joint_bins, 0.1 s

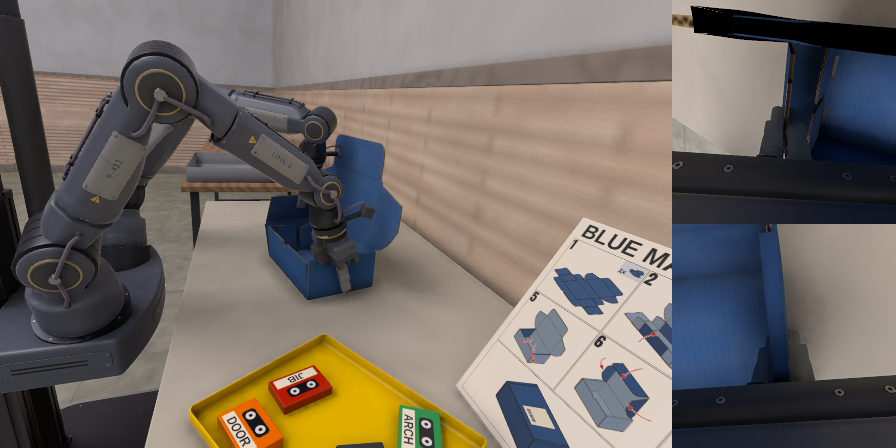R joints -6 33 -6 93 -22 40 4, 563 -208 21, 29 5 -95, 18 -98 0, 9. L joints -37 53 -10 55 -26 99 42, 521 42 136, -8 39 -92, 16 -90 -40, 2. Torso joints 380. Base. Camera 303 -879 397, 31 89 -32, 95 -31 6

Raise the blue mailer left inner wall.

128 128 128 128 128 128 128 15 128 128 128 128 128 128 128 1 128 128 128 128
